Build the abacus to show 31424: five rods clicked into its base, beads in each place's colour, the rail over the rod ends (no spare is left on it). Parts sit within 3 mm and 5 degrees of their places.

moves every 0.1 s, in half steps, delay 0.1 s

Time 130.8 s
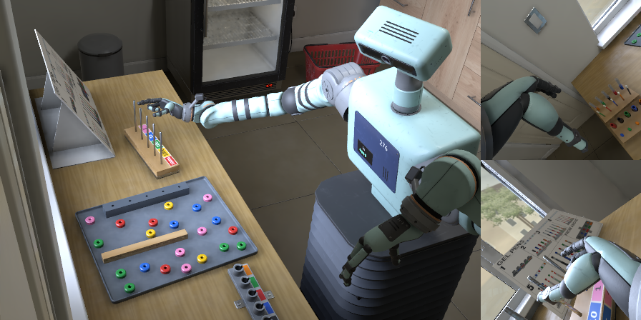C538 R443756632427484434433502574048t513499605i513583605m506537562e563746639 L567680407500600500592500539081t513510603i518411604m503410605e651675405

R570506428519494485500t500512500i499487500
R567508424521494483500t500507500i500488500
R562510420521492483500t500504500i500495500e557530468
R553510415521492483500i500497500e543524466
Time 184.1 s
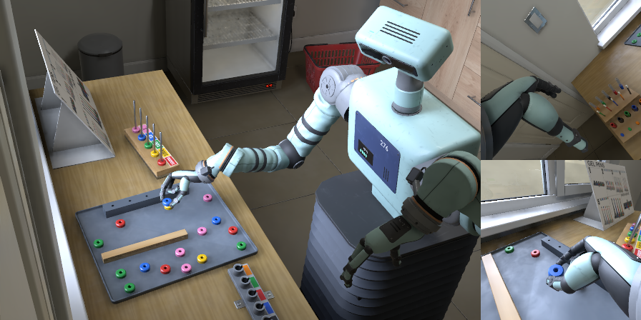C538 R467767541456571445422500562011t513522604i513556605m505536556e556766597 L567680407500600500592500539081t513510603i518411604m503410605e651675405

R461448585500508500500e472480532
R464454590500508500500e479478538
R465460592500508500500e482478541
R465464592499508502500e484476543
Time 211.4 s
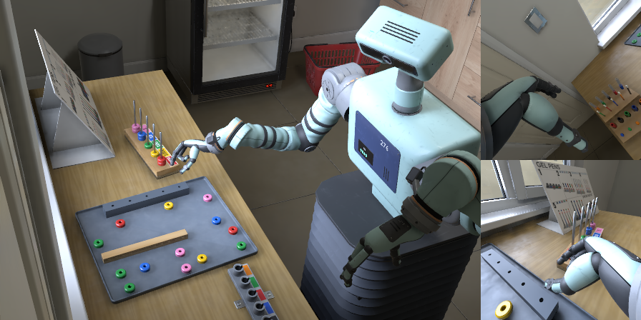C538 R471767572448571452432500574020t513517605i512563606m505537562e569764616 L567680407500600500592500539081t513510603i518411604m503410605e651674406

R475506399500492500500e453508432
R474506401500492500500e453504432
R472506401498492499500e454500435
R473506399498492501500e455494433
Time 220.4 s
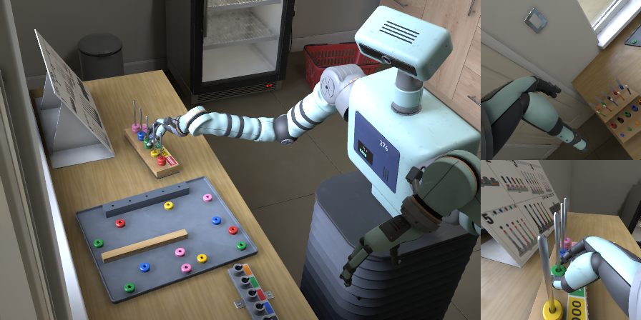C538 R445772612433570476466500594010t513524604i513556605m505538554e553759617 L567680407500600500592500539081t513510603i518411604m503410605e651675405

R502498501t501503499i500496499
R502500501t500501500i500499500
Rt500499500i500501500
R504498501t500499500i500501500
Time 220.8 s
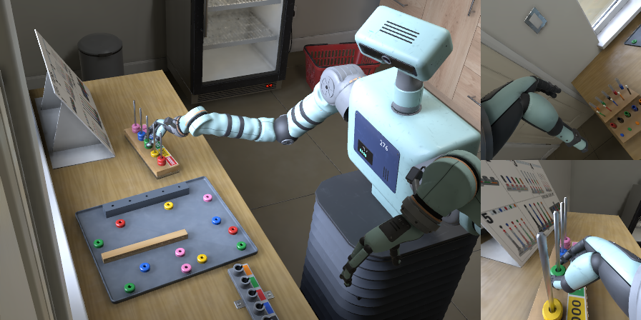C538 R445773612433570476466500594011t513523604i513556605m505538554e553759617 L567680407500600500592500539081t513510603i518411604m503410605e651675405

R523494508t500498500i500502500
R547490511t500497500i500502500
R573488500t500495500i500504500m500500501
R590488482500498500500i500503500m500499504e571520506
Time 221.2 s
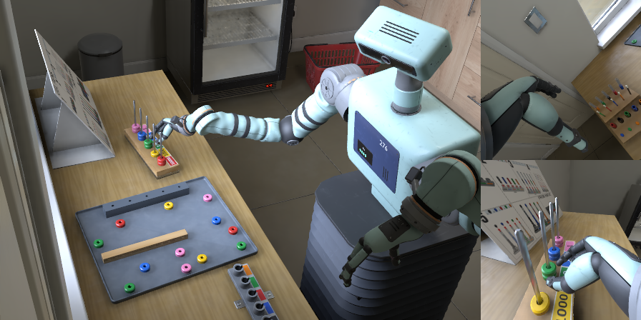C538 R452772613433570476466500594015t513521604i513559605m505538554e558760619 L567680407500600500592500539081t513510603i518411604m503410605e651675405

R594490462m500500505e574520496
R590494447498498499500t500498500i500501500m500500505e568522482
R581500434498496499500m500500504e561524469
R575506426m500499503e555524460
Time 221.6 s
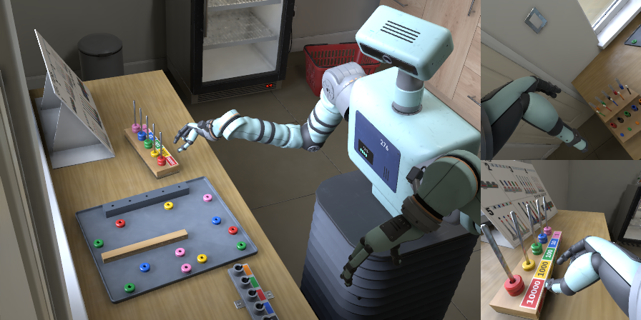C538 R472771604434570474464500593020t513517604i513562605m505537560e574765617 L567680407500600500592500539081t513510603i518411604m503410605e651674406

R570506422500498500500e550520454
R569506420e549516454
R569506418500496500500m500500501e547512459
R569506418e538504477
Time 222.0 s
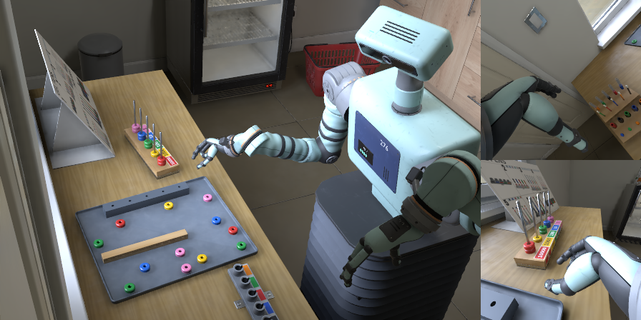C538 R485772589434570474463500593020t513517604i513562605m505536562e586769608 L567680407500600500592500539081t513510603i518411604m503410605e651674406

R566508421e531502480
R563508426498498499500e533504470
R550504441e529504471
R534502462501498498500
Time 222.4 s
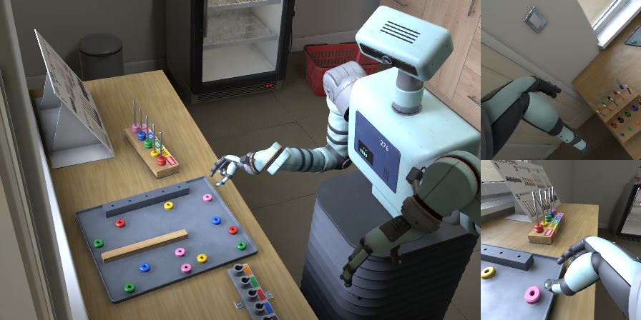C538 R501774570434570473461500592020t513517604i513562605m505536562e594770602 L567680407500600500592500539081t513510603i518411604m503410605e651674406

R516500482
R505500495498498499500
hold
hold
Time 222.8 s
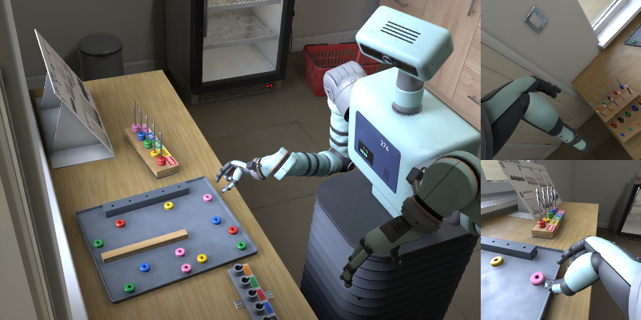C538 R504774566435570472460500592020t513517604i513562605m505536562e597770599 L567680407500600500592500539081t513510603i518411604m503410605e651674406

hold
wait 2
R499498504
hold
hold
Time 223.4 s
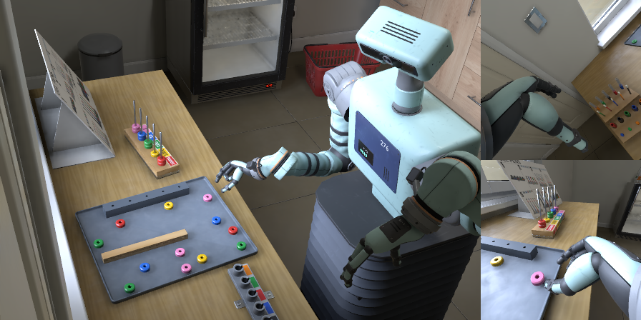C538 R504774566435570471460500592020t513517604i513562605m505536562e597770600 L567680407500600500592500539081t513510603i518411604m503410605e651674406

hold
R485508494
R469516485
R465522484
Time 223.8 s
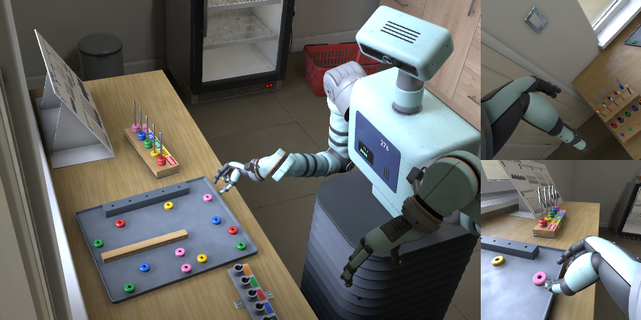C538 R501776565435570472460500592020t513517604i513562605m505536562e596770599 L567680407500600500592500539081t513510603i518411604m503410605e651674406

R469526485
R480526490e477502502
R490522497
R496512501
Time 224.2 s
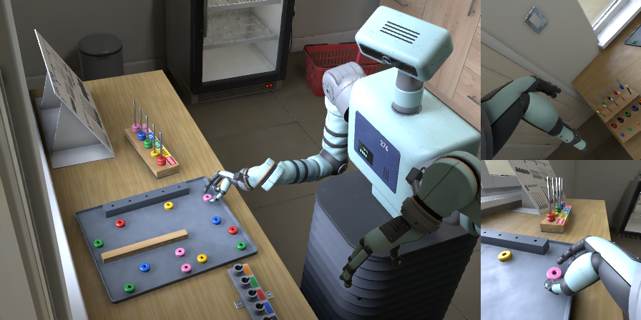C538 R495782562435571472460500592020t513517604i513562605m505536562e590772597 L567680407500600500592500539081t513510603i518411604m503410605e651674406

hold
hold
hold
Rt500505500i500494500
Rt500510500i500489500
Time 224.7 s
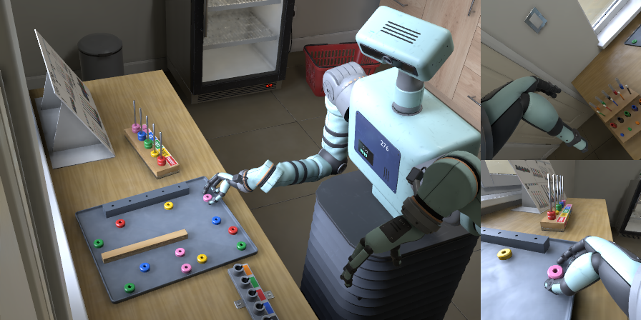C538 R495783561435570472460500592020t513517604i513562605m505536562e589771598 L567680407500600500592500539081t513510603i518411604m503410605e651674406

Rt500505499i500494499m500500499
Rt500510498i501489497m500500498
R502498501500500500500t501513496i502485495m500500497
Rt501511497i501489497
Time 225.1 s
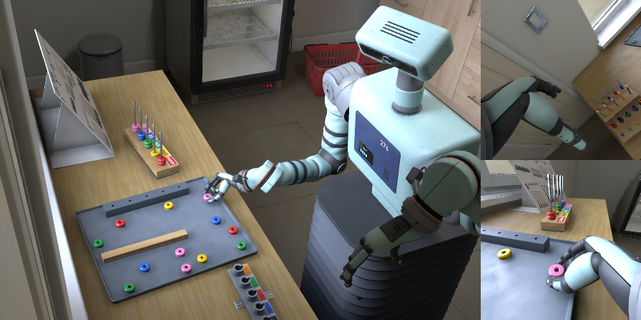C538 R495783562435570472460500592011t513523604i513557605m505536562e589772598 L567680407500600500592500539081t513510603i518411604m503410605e651674406

R499486502t500506499i500495499m500500497
R499466504t500504499i500496499
R488452520500498500500m500500497
R470448546500494500500e470496527
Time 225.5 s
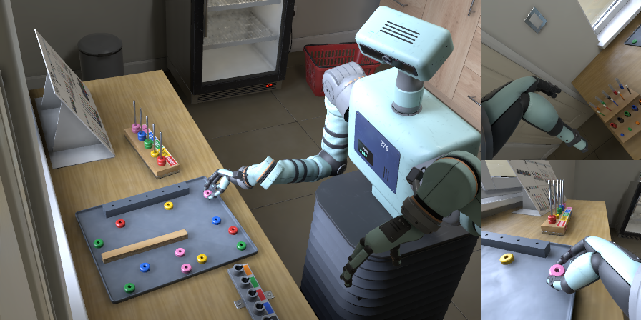C538 R495778562435571471460500592011t513523604i513556605m505537558e589772596 L567680407500600500592500539081t513510603i518411604m503410605e651674406

R458448567500492500500m500500498e456490554
R451450576500490500500e454486560
R448454579500490500500e457482556
R447454578499490502500e459478557
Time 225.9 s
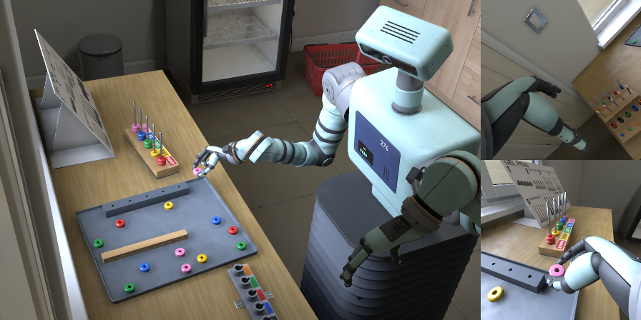C538 R485768576438571467454500589011t513523604i513556605m505537556e581770605 L567680407500600500592500539081t513510603i518411604m503410605e651674406

R448454579499490502500t501506499m500501499e458474559
R448454579502492501500t501507499i501493499e458468559
R448454579502492501500t500506499i500495499m500501498e460462559
R449454577499490502500m500500499e465458559
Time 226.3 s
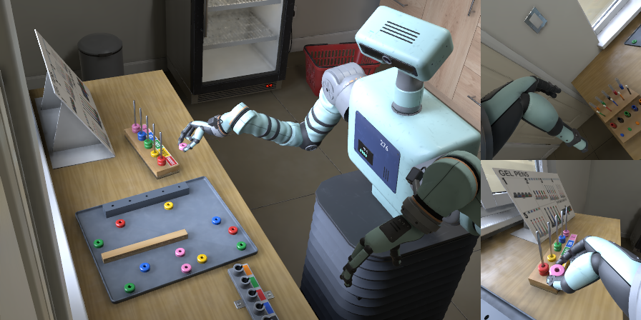C538 R473758593440571463447500585011t513523604i513556605m505537555e572764618 L567680407500600500592500539081t513510603i518411604m503410605e651674405

R449454577499490502500t500507498i501493498e465456557
R448452579500490500500t501508498i502491498m500500499
R447456578500490500500t501510498i502490498
R445458576499492502500t501511497i501489497
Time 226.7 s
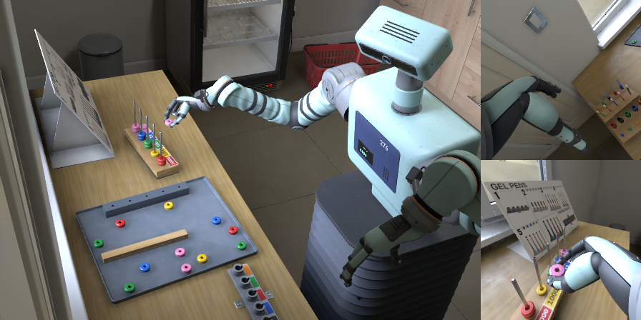C538 R461749609443571458441500580010t513524604i513556605m505537553e564754631 L567680407500600500592500539081t513510603i518411604m503410605e651674405

R439466574501492502500t501512497i501488497
R432476570502490501500i501488496
R426486564500490500500t501513496i502487496
R421498557500490500500
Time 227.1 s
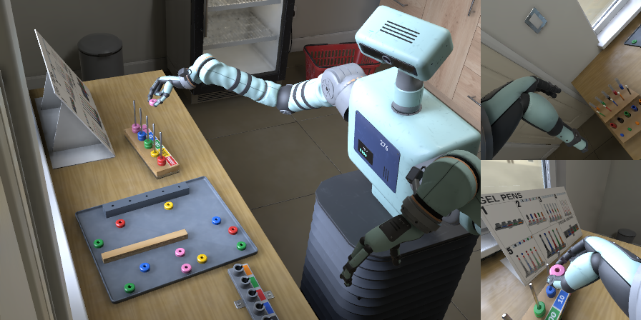C538 R447743625447571453435500576010t513524604i513555605m505538553e555744638 L567680407500600500592500539081t513510603i518411604m503410605e651674405

R432506543502492501500
R451508528501496502500
R473504515501498502500
R490502506
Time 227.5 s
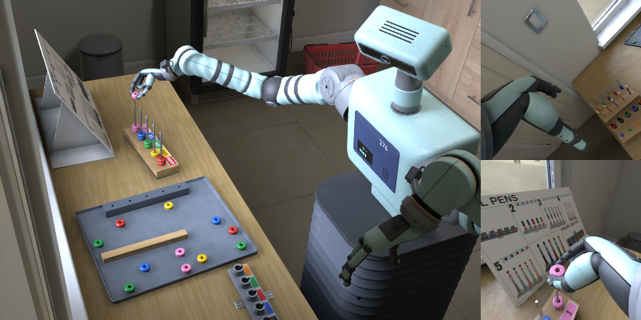C538 R433744633449570450430500572009t513524604i513555605m505538553e544736637 L567680407500600500592500539081t513510603i518411604m503410605e651675405

Rt501511497i501489497
Rt501507499i501493499
Rt500505499i500495499
Ri501494499m500500501
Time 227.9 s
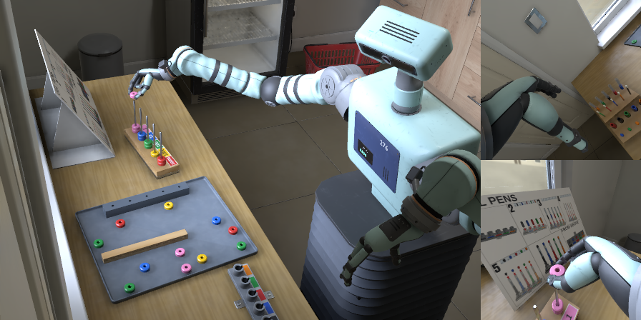C538 R433744634449570451430500572010t513524604i513556606m505538553e543736636 L567680407500600500592500539081t513510603i518411604m503410605e651675405

R502498499
R503498497
hold
hold
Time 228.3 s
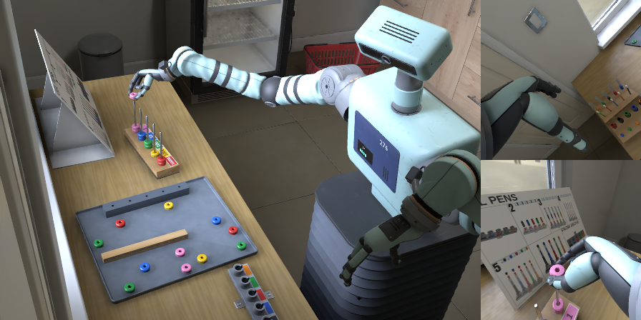C538 R433744633449570451430500572010t513524604i513556606m505537554e543736636 L567680407500600500592500539081t513510603i518411604m503410605e651674405

hold
R503504497
R504512495
R503518497
R502524499
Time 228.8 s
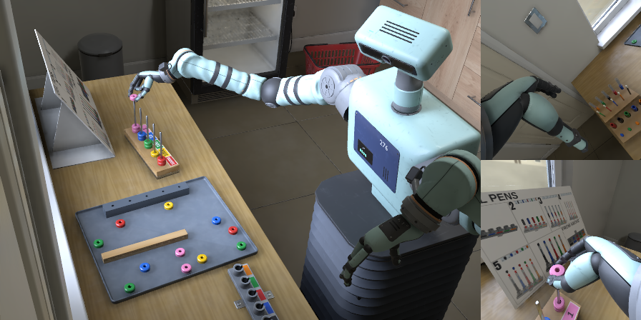C538 R433746633449570451430500572010t513524604i513556606m505538554e543737635 L567680407500600500592500539081t513510603i518411604m503410605e651674405

R502544499
R502564501
R502574501t501506499i501493498m500500501
R502576501
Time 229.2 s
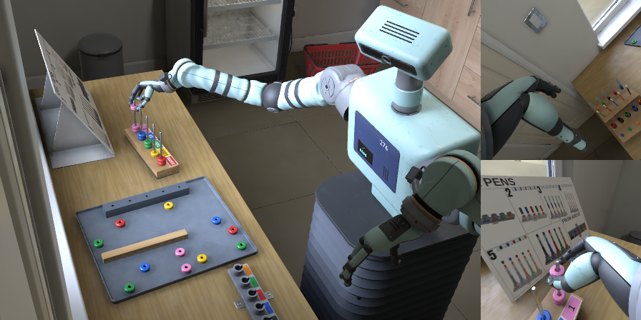C538 R433756632449570451430500572010t513524604i513556606m505538554e545741633 L567680407500600500592500539081t513510603i518411604m503410605e651674405

R502558501
R502532499
R504514499i500494499
hold
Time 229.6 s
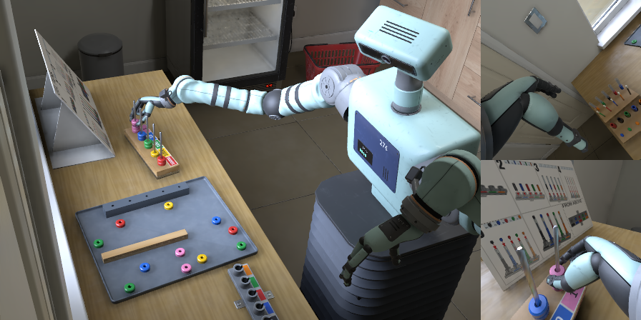C538 R433769632449570451430500572010t513524604i513556605m505537555e545745630 L567680407500600500592500539081t513510603i518411604m503410605e651675405

hold
R502496501
Rt500504499i501494499
Rt500501500i500498500
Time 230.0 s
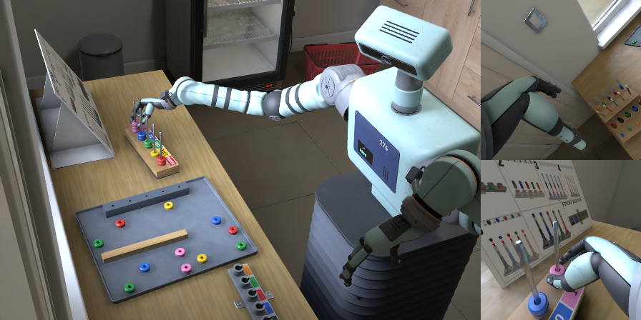C538 R433770632449570451430500572010t513525604i512557606m505537555e546745630 L567680407500600500592500539081t513510603i518411604m503410605e651675405

R502498501t500499500i500501500
R502500501t500499500i500501500
R503498503t500498500i500502500
R518492516t500498500i500502500
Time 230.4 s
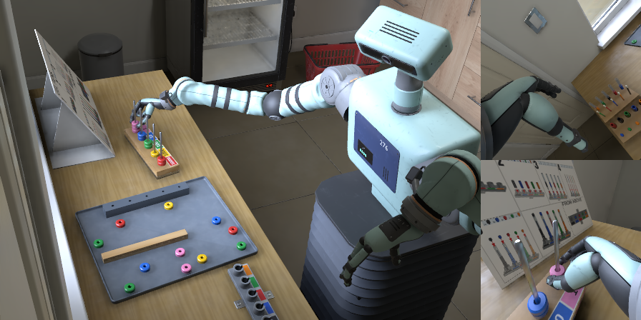C538 R433770632449570451430500572012t513523605i512558606m505537555e546745630 L567680407500600500592500539081t513510603i518411604m503410605e651675405

R535482524t500494500i500505500m500500501
R546452513500500500500i500503499m500499504
R552424492m500500505
R551412469m500500505
